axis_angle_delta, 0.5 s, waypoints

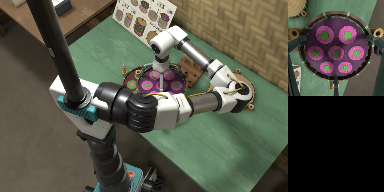R 380 -143 203, -1 0 -100, -76 65 1, 175, tips 0 -109 189, 94 56 189, -95 55 189. Base. Camera -448 -456 1494, 48 24 -84, 38 -92 -5

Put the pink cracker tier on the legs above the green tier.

position: 4.3 10.3 -0.7; rotation: 0.22 -0.38 -0.90 1.0; thumb: 0.0 -2.6 -1.5; index: 3.9 2.1 -3.0; middle: -3.7 2.2 -2.9
base: 0.0 0.0 0.0
